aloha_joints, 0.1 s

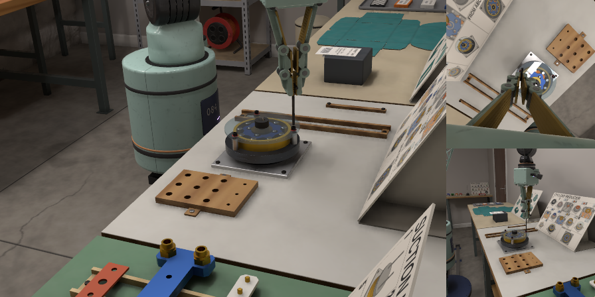R joints 42 26 104 0 50 17, 566 -482 994, 0 0 -100, -86 -51 0, 4. Torso joints 11. Base. Camera 934 -1580 1413, -39 81 -43, 91 41 -6
[0.731, 0.462, 1.808, -0.004, 0.868, 0.302, 0.02, 0.011, 0.000, 0.000, 0.000]

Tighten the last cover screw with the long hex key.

[0.730, 0.465, 1.803, -0.008, 0.877, -0.061, 0.00, 0.011, 0.000, 0.000, 0.000]
